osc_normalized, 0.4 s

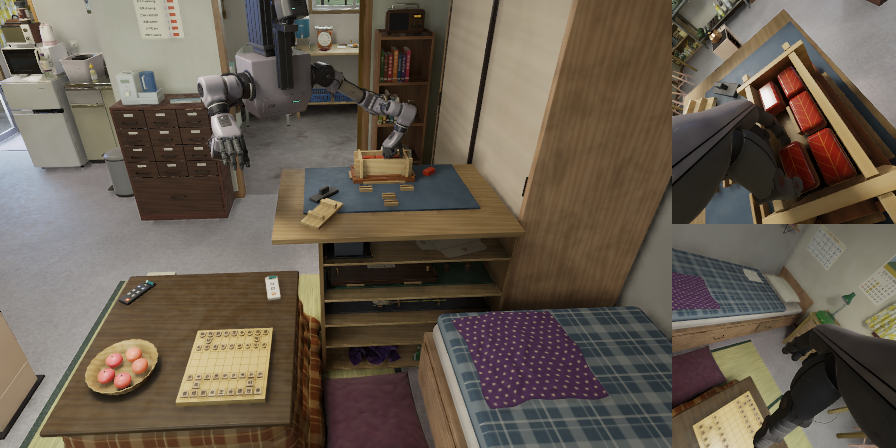R 593 -425 391, 0 0 -100, 100 0 0, 96, tips 15 -12 123, 26 105 124, 5 106 125, -16 106 122, -40 102 103. L 362 421 111, 15 25 -96, 36 88 29, 28, tips 15 -17 124, 23 -76 126, 5 -44 74, -11 -40 66, -27 -38 59. Base. Camera 1811 -836 914, -72 46 -52, 54 84 -1

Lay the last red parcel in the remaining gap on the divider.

[0.000, 0.000, 0.000, 0.000, 0.000, 0.000, -1.00, 0.000, 0.000, 0.000, 0.000, 0.000, 0.000, 0.000, 0.000, 0.000, 0.000, 0.000, 0.000, 0.000, 0.000, 0.000, 0.006, 0.010, 0.000, 0.000, 0.000, 0.000, 0.41, 0.000, 0.000, 0.000, 0.000, 0.000, 0.000, 0.000, 0.000, 0.000, 0.000, 0.000, 0.000, 0.000, 0.000, 0.000, 0.000, 0.000, 0.000]
